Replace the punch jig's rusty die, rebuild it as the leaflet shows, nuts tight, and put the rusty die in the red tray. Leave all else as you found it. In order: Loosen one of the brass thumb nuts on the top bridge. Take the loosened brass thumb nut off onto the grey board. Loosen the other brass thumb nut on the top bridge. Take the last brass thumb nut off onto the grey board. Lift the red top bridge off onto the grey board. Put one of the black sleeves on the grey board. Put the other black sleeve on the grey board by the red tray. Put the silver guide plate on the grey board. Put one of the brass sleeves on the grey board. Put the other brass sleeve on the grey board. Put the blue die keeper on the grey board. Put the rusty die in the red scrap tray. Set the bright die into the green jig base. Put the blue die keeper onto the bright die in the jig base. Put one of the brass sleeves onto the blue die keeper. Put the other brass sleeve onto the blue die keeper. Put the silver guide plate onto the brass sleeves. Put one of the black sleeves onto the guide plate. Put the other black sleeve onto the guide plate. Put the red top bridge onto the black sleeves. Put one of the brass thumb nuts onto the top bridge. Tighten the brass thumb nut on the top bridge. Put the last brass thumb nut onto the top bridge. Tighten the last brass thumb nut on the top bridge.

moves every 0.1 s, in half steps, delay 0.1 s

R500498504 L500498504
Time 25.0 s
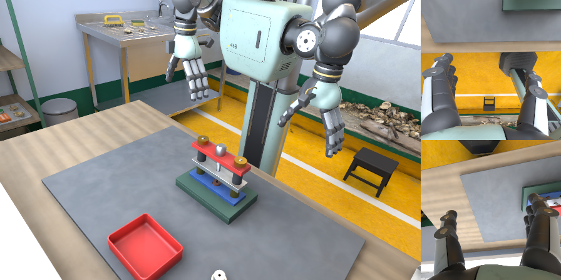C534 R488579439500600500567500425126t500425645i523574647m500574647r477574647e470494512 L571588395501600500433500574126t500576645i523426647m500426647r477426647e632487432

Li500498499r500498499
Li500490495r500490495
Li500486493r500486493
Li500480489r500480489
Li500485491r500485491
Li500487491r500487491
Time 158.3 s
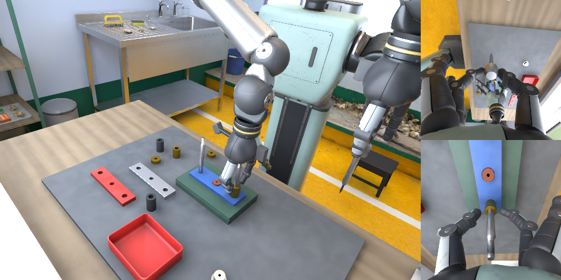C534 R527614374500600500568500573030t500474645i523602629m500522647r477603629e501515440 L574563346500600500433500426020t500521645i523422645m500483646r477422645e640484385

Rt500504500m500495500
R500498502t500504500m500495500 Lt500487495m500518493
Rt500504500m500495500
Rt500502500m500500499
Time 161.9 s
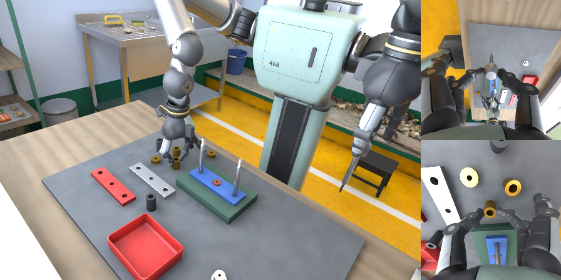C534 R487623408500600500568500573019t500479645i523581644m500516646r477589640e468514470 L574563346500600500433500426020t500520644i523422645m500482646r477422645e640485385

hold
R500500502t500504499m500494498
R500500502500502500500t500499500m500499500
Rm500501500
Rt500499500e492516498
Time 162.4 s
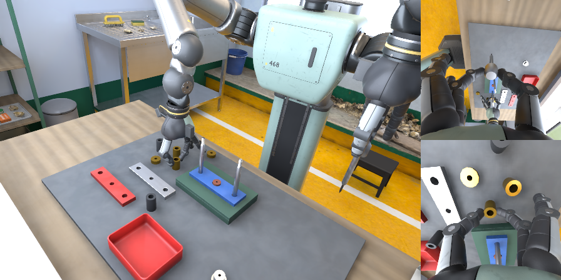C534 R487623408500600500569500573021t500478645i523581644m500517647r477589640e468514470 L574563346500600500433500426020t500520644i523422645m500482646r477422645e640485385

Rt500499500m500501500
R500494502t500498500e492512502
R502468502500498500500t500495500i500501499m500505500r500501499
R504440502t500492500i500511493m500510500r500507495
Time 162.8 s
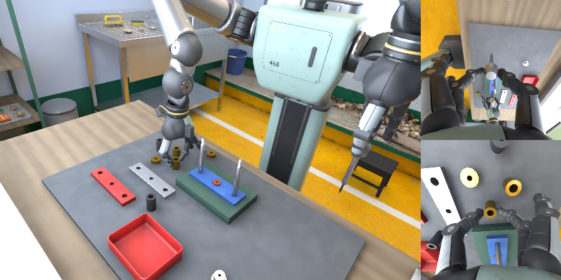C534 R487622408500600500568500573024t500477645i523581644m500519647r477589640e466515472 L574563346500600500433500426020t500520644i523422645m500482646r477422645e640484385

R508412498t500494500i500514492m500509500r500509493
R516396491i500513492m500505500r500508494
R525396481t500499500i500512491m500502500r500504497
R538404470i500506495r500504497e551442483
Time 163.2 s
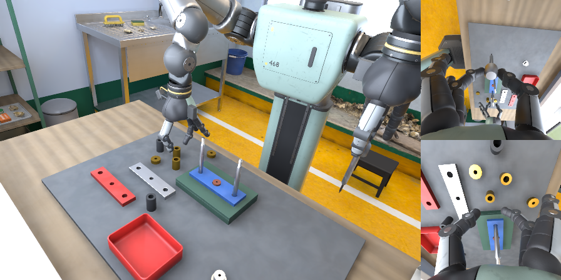C534 R490603406500600500568500573039t500471645i523595636m500527647r477594637e470505474 L574563346500600500433500426020t500520644i523422645m500482646r477422645e640484385

R556422457i500509492e564450464
R569442446i500508493r500504496e565470448
R581468438r500504496e567490436
R581490436i500504496
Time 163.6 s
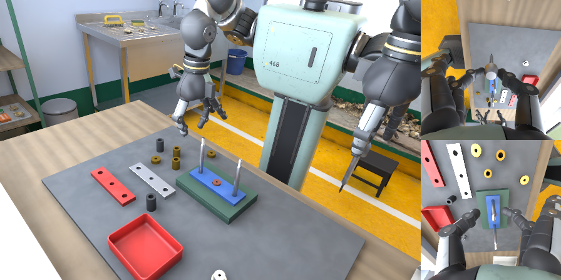C534 R502588396500600500568500573039t500471645i523600632m500527647r477597634e484497465 L574563346500600500433500426020t500520644i523422645m500482646r477422645e640484385

R569506448i500503497
R554512461i500503497
R529508480i500503498
hold
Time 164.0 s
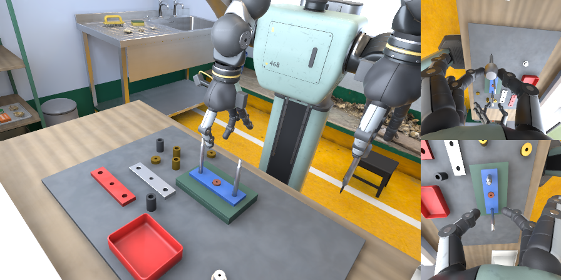C534 R517589384500600501568500573039t500471645i523600631m500527647r477596635e493500455 L574563346500600500433500426020t500520644i523422645m500482646r477422645e640484385

Ri500503497
Ri500501499
R500504502i500501499
R500524502
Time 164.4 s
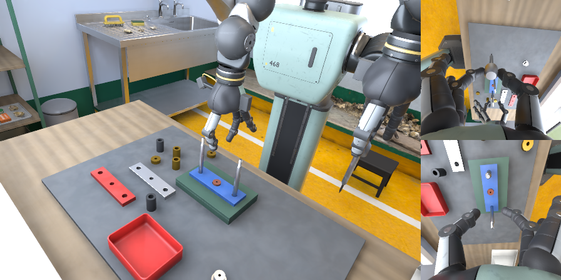C534 R516589384500600500568500573039t500471645i523602629m500527647r477596635e493500455 L574563346500600500433500426020t500520644i523422645m500482646r477422645e640484385

R500548502 Lm500519492
R498572504
R498588504
R500592504
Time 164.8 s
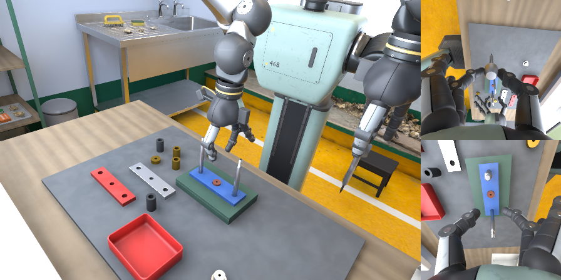C534 R516604384500600500568500573039t500471645i523603629m500527647r477596635e490508451 L574563346500600500433500426020t500520644i523422645m500482646r477422645e640484385

R500584502
R500562502r500505496e497532484
R500540504
R500518504
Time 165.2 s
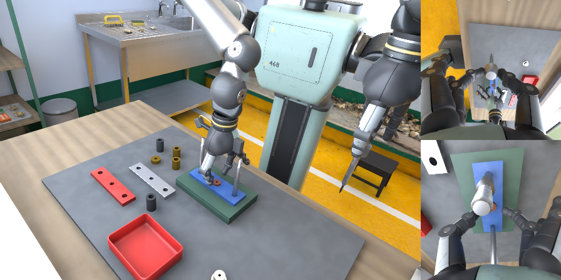C534 R516618384500600500568500573039t500471645i523603629m500527647r477597634e489515447 L574563346500600500433500426020t500520644i523422645m500482646r477422645e640484385

Rr500504496
hold
Rr500503498
Rt500502500m500498500
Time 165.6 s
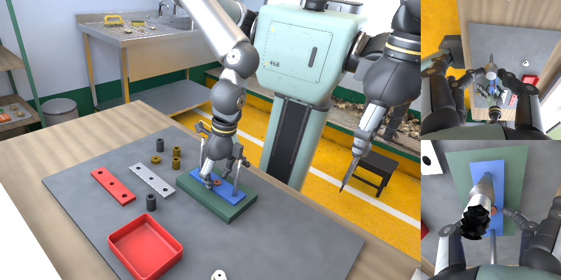C534 R516619384500600500568500573039t500471645i523603629m500528647r477599632e489516447 L574563346500600500433500426020t500520644i523422645m500482646r477422645e640484385

R500498502498502500500t500505500m500495500
hold
Rt500505500m500495500
R498498502500500500500t500505500m500499500
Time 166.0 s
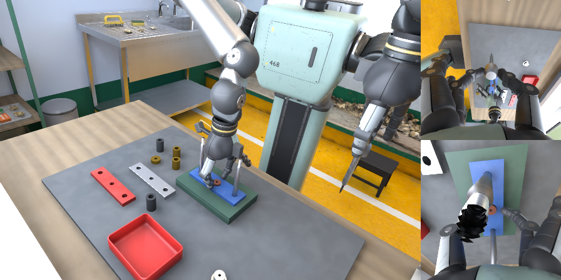C534 R516619384500600500568500573033t500475645i523603629m500526647r477602629e489516447 L574563346500600500433500426020t500520644i523422645m500482646r477422645e640484385

Rt500505500
Rt500505500
Rt500502500
R500500504t500505498i500498502m500489497r500498502
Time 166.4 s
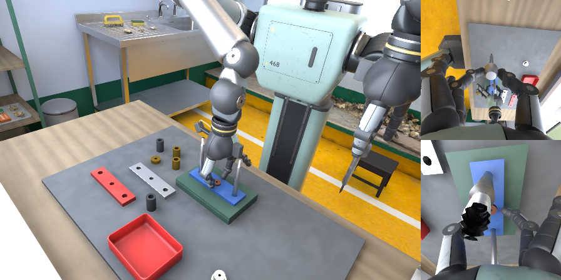C534 R516619384500600500568500573030t500479645i523603629m500527647r477603629e489516447 L574563346500600500433500426020t500520644i523422645m500482646r477422645e640484385

Rt500510496i500494505m500481494r500495504
Rt500515494m500474491r500494505
Rt500519493i500494505m500470488r500494505
Rt500528486i500494505m500456477r500494505
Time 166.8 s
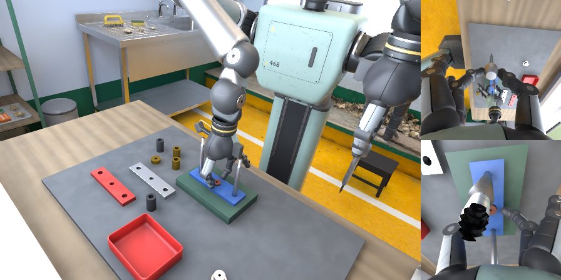C534 R516619384500600500568500573030t500478645i523597634m500526647r477597633e489516447 L574563346500600500433500426020t500520644i523422645m500482646r477422645e640484385

R500502502t500532483i500494505m500452472r500494505
R500504502i500493505m500451471r500493505
Rr500493504
Rr500494504
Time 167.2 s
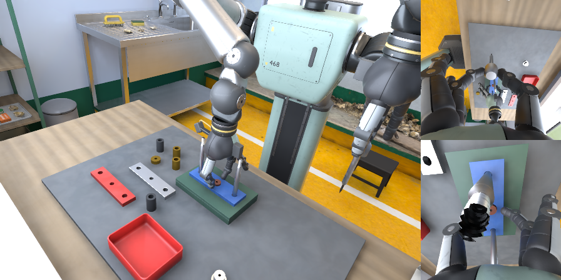C534 R516619384500600500568500573030t500478645i523589640m500526647r477588640e489516447 L574563346500600500433500426020t500520644i523422645m500482646r477422645e640484385

Ri500496502r500493504
Ri500496502r500493504
Ri500495503r500495502
Ri500495503r500497502
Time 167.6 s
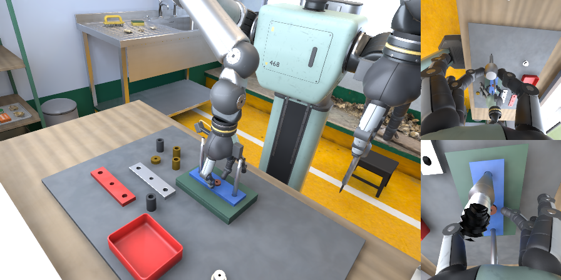C534 R516619384500600500568500573030t500478645i523585642m500526647r477582644e489516447 L574563346500600500433500426020t500520644i523422645m500482646r477422645e640484385

Rr500497501
R500502504
R500496502
R500488502r500498501
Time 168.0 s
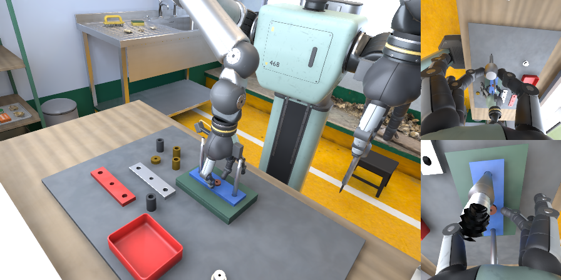C534 R516619384500600500568500573030t500478645i523582644m500526647r477579645e489516447 L574563346500600500433500426020t500520644i523422645m500482646r477422645e640484385

R500478502
R500466504
R500458504
R500450504
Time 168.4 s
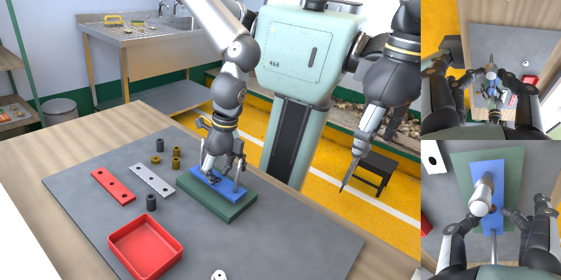C534 R516614384500600500568500573030t500478645i523582644m500526647r477578645e489513449 L574563346500600500433500426020t500520644i523422645m500482646r477422645e640484385

R500446502
R500446502
R498448504
R500450504
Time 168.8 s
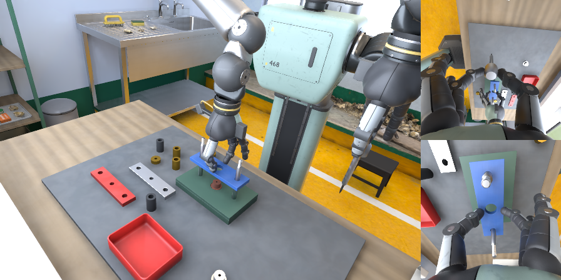C534 R516603384500600500568500573030t500478645i523582644m500526647r477578645e490507451 L574563346500600500433500426020t500520644i523422645m500482646r477422645e640484385

R500450504
R500450502
R500442502
R498438504
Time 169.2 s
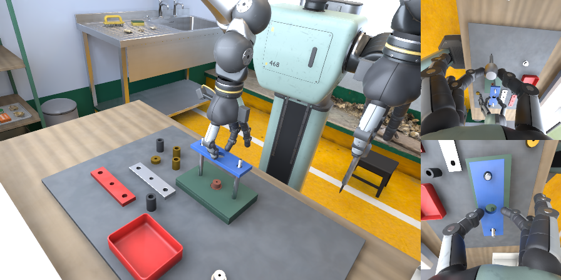C534 R516591384500600500568500573030t500478645i523582644m500526647r477578645e492502454 L574563346500600500433500426020t500520644i523422645m500482646r477422645e640484385

R496438508e517468515
R493448518e509470520
R484462539
R473478560
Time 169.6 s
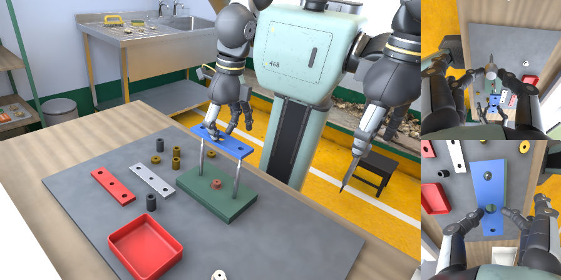C534 R514582389500600500568500573030t500478645i523582644m500526647r477578645e492496459 L574563346500600500433500426020t500520644i523422645m500482646r477422645e640484385

R466490572
R464500574
R466506574
R468510572
